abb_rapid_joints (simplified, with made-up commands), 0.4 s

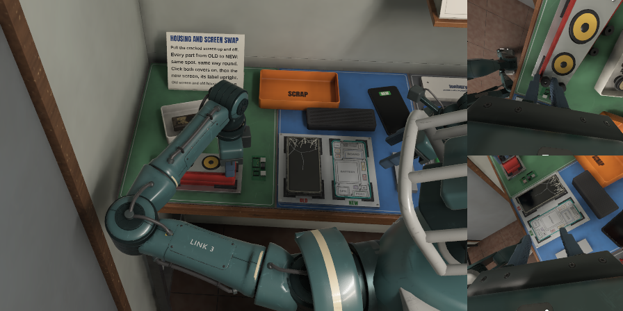R joints 123 44 -101 134 -84 52 35, 349 -29 136, 30 51 -81, 86 -51 -1, 57. L joints 98 64 -87 110 97 -99 133, 421 301 68, 0 0 -100, 100 -6 0, 22. Torso joints 283. Base. Camera -308 417 1010, 62 -11 -77, -17 -98 0
T_ROB_R: MoveAbsJ [123.2,44.3,-101.1,134.3,-83.9,51.6,35.0], v10, fine, tool0;
T_ROB_R: g_MoveTo 57.0;
T_ROB_L: MoveAbsJ [98.1,64.4,-86.9,109.8,96.7,-98.7,132.5], v10, fine, tool0;
T_ROB_L: g_MoveTo 21.6;
Set_torso [283.2];
Set_base [0.0,0.0,0.0];

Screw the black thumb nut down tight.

T_ROB_L: MoveAbsJ [97.5,64.5,-86.0,109.9,96.4,-98.9,121.1], v10, fine, tool0;
T_ROB_L: g_MoveTo 0.0;
